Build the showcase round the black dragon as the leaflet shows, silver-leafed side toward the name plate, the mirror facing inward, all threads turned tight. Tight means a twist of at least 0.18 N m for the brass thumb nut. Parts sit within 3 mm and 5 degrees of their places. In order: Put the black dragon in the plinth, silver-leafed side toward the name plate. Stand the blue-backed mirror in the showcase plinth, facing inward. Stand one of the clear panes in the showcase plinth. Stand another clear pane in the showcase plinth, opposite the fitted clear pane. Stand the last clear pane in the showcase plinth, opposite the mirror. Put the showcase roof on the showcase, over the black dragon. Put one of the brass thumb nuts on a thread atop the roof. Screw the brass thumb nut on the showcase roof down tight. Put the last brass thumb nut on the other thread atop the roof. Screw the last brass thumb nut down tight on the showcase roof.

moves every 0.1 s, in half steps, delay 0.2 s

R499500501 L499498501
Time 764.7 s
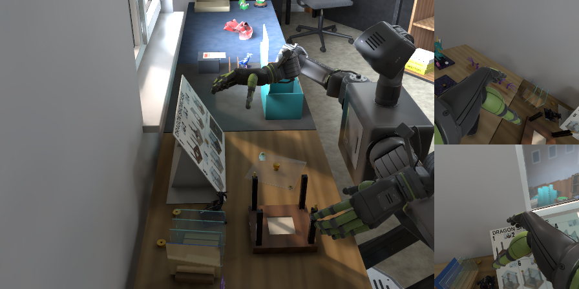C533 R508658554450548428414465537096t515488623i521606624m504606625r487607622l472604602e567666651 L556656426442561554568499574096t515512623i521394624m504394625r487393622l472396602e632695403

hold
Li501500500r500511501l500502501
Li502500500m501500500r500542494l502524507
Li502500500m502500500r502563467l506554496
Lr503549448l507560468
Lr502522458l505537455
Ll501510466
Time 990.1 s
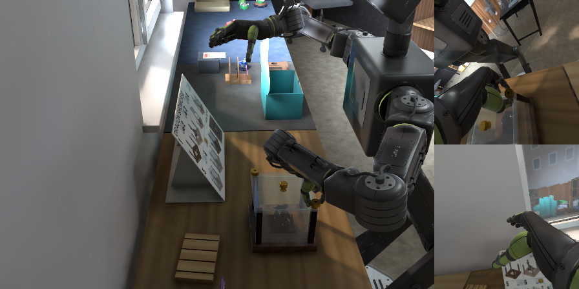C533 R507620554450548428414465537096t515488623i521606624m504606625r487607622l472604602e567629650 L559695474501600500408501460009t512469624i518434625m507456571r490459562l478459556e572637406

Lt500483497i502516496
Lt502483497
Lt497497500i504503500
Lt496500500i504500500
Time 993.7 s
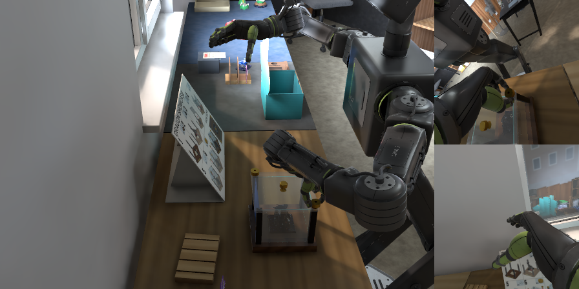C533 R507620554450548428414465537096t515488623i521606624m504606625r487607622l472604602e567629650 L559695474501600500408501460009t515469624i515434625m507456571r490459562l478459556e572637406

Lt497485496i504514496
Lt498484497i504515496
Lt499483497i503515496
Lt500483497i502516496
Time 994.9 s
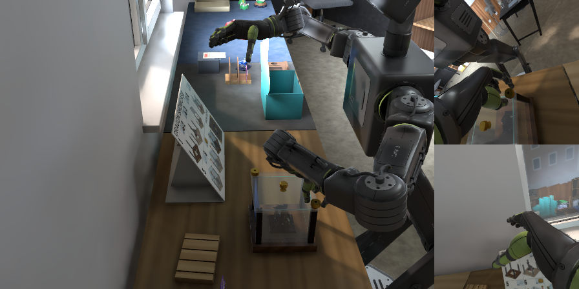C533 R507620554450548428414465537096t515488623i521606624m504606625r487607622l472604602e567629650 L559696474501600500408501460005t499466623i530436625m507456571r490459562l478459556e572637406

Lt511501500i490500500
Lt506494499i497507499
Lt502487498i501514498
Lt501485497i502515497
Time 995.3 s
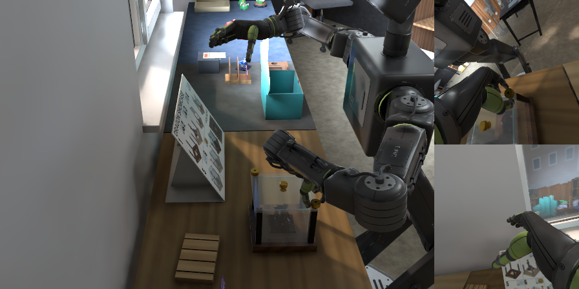C533 R507620554450548428414465537096t515488623i521606624m504606625r487607622l472604602e567629650 L559696474501600500408501460014t516472624i515430625m507456571r490459562l478459556e572637406

Lt497487497
Lt497487496i503514496
Lt497486496i504514496
Lt497485496i505514496
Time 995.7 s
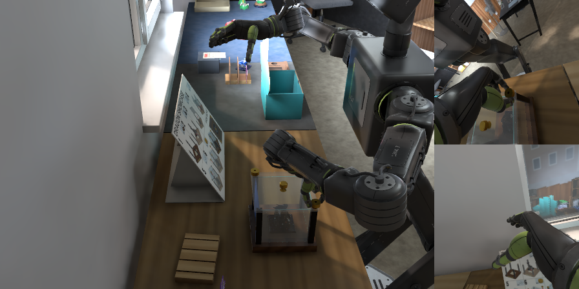C533 R507620554450548428414465537096t515488623i521606624m504606625r487607622l472604602e567629650 L559696474501600500408501460009t514469624i515434625m507456571r490459562l478459556e572637406

Lt498484496i505515495
Lt498483497i504515496
Lt500483497i502516496
Lt501483497i500516496
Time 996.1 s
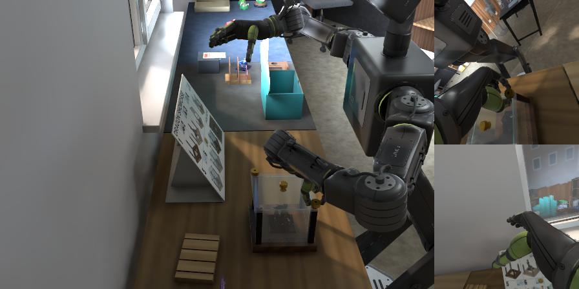C533 R507620554450548428414465537096t515488623i521606624m504606625r487607622l472604602e567629650 L559696474501600500408501460007t508467624i522435625m507456571r490459562l478459556e572637406

hold
Lt497499500i503501500
Lt496502500i505498500
Lt497504500i503497499
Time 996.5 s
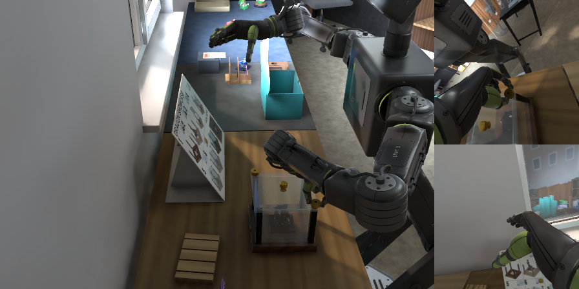C533 R507620554450548428414465537096t515488623i521606624m504606625r487607622l472604602e567629650 L559695473501600500408501460001t502463624i527439626m507456571r490459562l478459556e572637406

Lt502506500i497495499
Lt511508500i490493500
Lt515507500i485493500
Lt514504499i488497500
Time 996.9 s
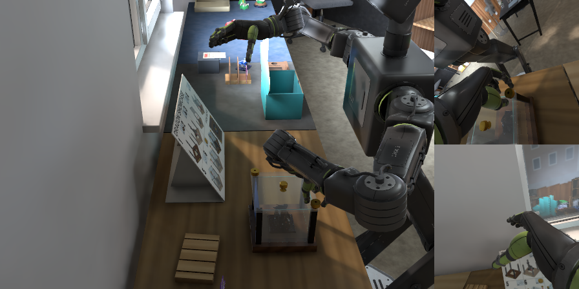C533 R507620554450548428414465537096t515488623i521606624m504606625r487607622l472604602e567629650 L559696474501600500408501460010t503469624i526433625m507456571r490459562l478459556e572637406

Lt508497499i494504499
Lt503489498i500511498
Lt501485497i502515497
Lt497486497i502514497
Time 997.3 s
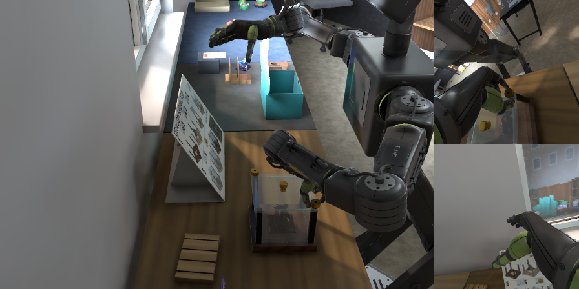C533 R507620554450548428414465537096t515488623i521606624m504606625r487607622l472604602e567629650 L559696474501600500408501460011t516470623i515433625m507456571r490459562l478459556e572637406

hold
Lt497487496i503514496
Lt497486496i504514496
Lt497485496i505514496
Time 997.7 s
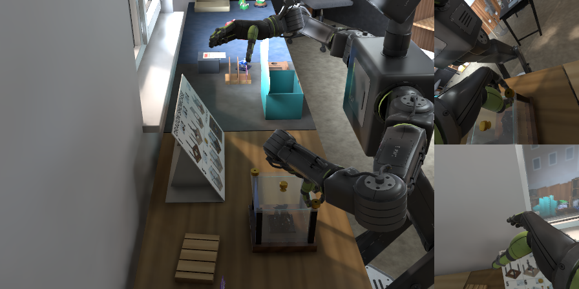C533 R507620554450548428414465537096t515488623i521606624m504606625r487607622l472604602e567629650 L559695474501600500408501460009t514469624i515434625m507456571r490459562l478459556e572637406

Lt498484497i505515496
Lt499483497i504516496
Lt500483497i501516496
Lt502484497i499515496
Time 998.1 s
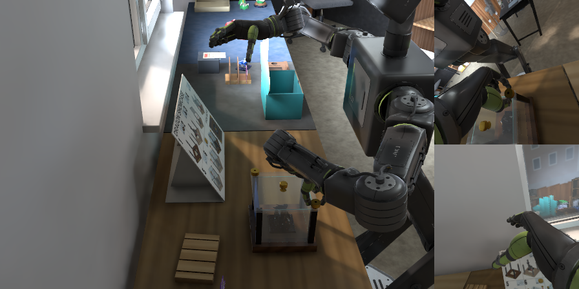C533 R507620554450548428414465537096t515488623i521606624m504606625r487607622l472604602e567629650 L559696474501600500408501460006t507467624i523436625m507456571r490459562l478459556e572637406

Lt497498500i502502500
Lt496501500i504499500
Lt496502500i504498500
Lt500505500i499496500
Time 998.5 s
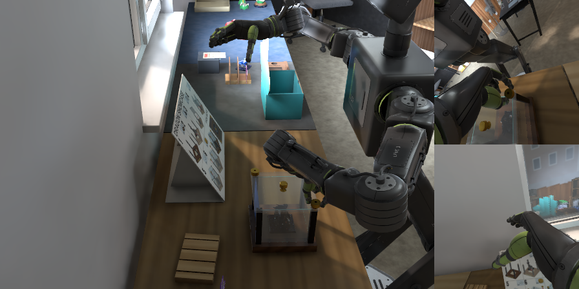C533 R507620554450548428414465537096t515488623i521606624m504606625r487607622l472604602e567629650 L559695473501600500408501460001t501464624i529439625m507456571r490459562l478459556e572637406

Lt507508500i492493500
Lt514508500i486492500
Lt515506500i486495500
Lt511500499i492501499
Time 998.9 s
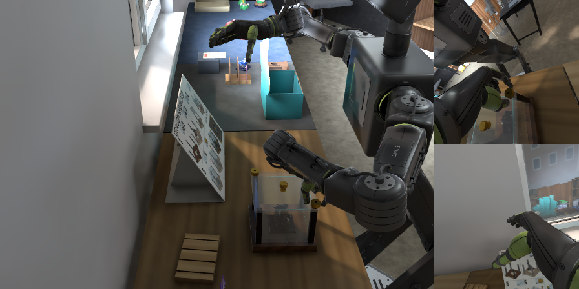C533 R507620554450548428414465537096t515488623i521606624m504606625r487607622l472604602e567629650 L559696474501600500408501460010t504470624i526433626m507456571r490459562l478459556e572637406

Lt505492498i498509498
Lt501486497i501515497
Lt497486497i502514497
hold
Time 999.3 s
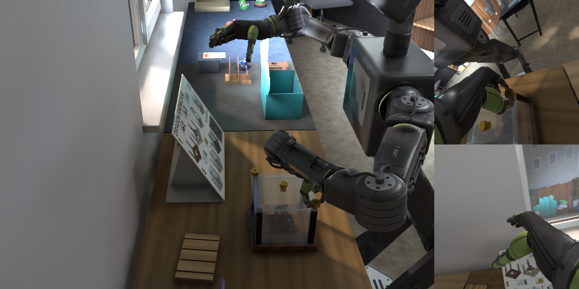C533 R507620554450548428414465537096t515488623i521606624m504606625r487607622l472604602e567629650 L559696474501600500408501460010t516470623i515434625m507456571r490459562l478459556e572637406

Lt498487497i503513497
Lt498486496i504514496
Lt497485496i504514496
Lt497484497i504515496
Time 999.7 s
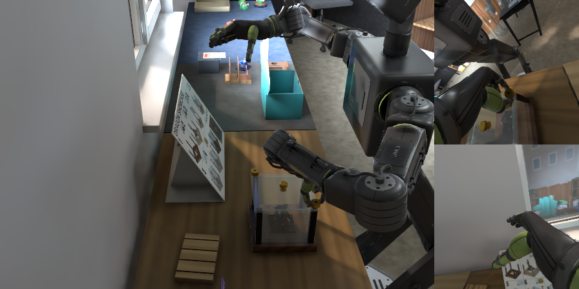C533 R507620554450548428414465537096t515488623i521606624m504606625r487607622l472604602e567629650 L559695474501600500408501460009t513469624i516434625m507456571r490459562l478459556e572637406

Lt498483497i504515496
Lt500483497i503516496
Lt502483497i501516496
Lt497497500i503503500
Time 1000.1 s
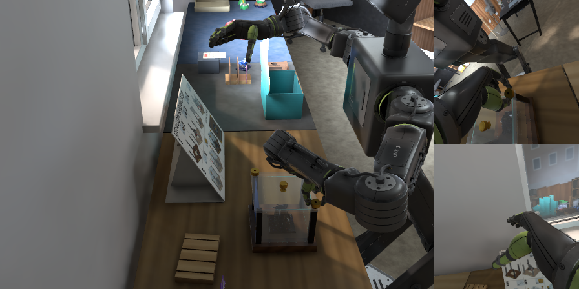C533 R507620554450548428414465537096t515488623i521606624m504606625r487607622l472604602e567629650 L559695473501600500408501460005t506466624i524436625m507456571r490459562l478459556e572637406

Lt496500500i503500500
Lt495502500i503498500
Lt498503500i501497500
Lt504507500i495494500
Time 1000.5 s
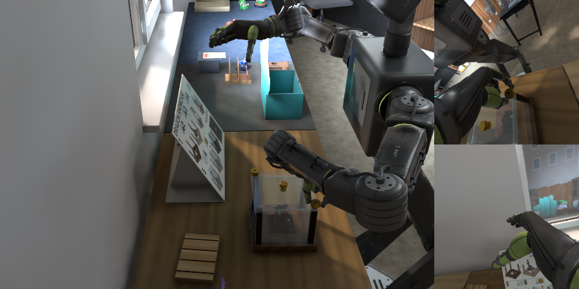C533 R507620554450548428414465537096t515488623i521606624m504606625r487607622l472604602e567629650 L559695474501600500408501460002t500464624i530438626m507456571r490459562l478459556e572637406

Lt512508500i488493500
Lt516507500i485494500
Lt513502499i490498499
Lt507495499i496506499
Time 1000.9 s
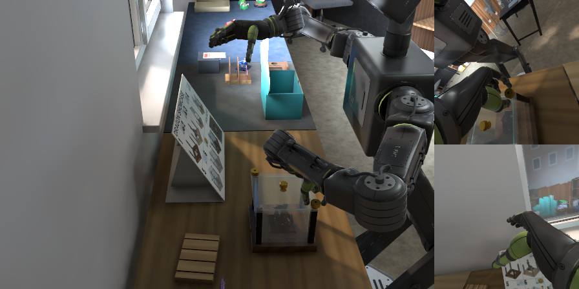C533 R507620554450548428414465537096t515488623i521606624m504606625r487607622l472604602e567629650 L559696474501600500408501460013t507471624i522431626m507456571r490459562l478459556e572637406

Lt502488498i500513498
Lt501485497i502515497
Lt497486497i502514497
Lt497487496
